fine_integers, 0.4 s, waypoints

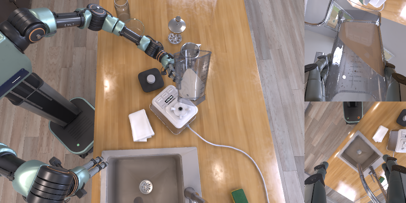R 625 20 730, 0 0 -100, 0 100 0, 126, tips 0 -75 146, 12 74 147, -12 74 147. L 590 601 502, 98 -7 16, 15 84 -52, 114, tips 0 70 146, 12 -59 147, -12 -62 149. Camera 750 188 1426, -20 22 -96, 74 68 0
62502,2028,73002,-4,-31390,41,12610,0,-7488,14559,1152,7362,14674,-1152,7362,14674,58982,60115,50223,-3361,13853,-5182,11355,0,7025,14555,1152,-5884,14746,-1151,-6197,14937

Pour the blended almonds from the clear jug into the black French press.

62348,1889,73011,-4,-31402,15,12610,0,-7487,14559,1151,7360,14675,-1151,7360,14675,59789,66100,46911,-6271,13235,-4692,9863,0,3606,14998,1152,-2301,14687,-1152,-4241,15165
